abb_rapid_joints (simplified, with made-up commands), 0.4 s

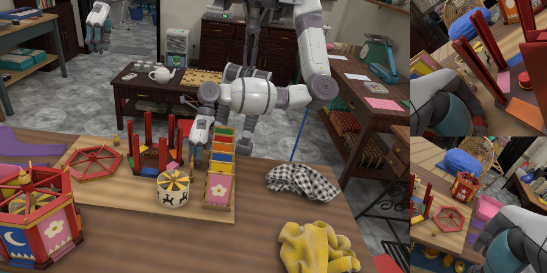R joints 67 84 -56 117 -108 58 -154, 602 -437 345, 0 0 -100, 98 18 0, 26, tips 22 35 153, 30 82 155, 6 81 154. L joints 55 29 -68 97 14 -86 82, 689 64 39, 0 0 -100, -93 -36 1, 16, tips 22 -40 153, 30 -76 155, 6 -76 154. Torso joints 549. Camera 1465 425 694, -77 -33 -54, -44 89 8
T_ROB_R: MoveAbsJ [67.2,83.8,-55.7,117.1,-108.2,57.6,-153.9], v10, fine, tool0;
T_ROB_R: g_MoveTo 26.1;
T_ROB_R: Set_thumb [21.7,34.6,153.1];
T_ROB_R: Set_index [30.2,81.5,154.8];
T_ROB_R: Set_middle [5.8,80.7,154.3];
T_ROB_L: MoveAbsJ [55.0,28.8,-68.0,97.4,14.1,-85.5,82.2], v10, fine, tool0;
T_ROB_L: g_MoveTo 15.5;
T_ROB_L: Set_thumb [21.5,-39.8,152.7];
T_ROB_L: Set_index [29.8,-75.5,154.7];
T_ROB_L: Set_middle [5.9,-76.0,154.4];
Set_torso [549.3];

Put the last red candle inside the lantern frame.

T_ROB_R: g_MoveTo 26.0;
T_ROB_R: Set_thumb [21.7,34.7,153.1];
T_ROB_R: Set_index [30.2,81.6,154.8];
T_ROB_R: Set_middle [5.8,80.9,154.4];
T_ROB_L: MoveAbsJ [56.0,29.3,-66.7,100.0,15.4,-88.4,81.3], v80, fine, tool0;
T_ROB_L: g_MoveTo 0.5;
T_ROB_L: Set_thumb [22.3,-46.9,150.7];
T_ROB_L: Set_index [29.8,-69.5,152.7];
T_ROB_L: Set_middle [5.9,-73.7,153.3];
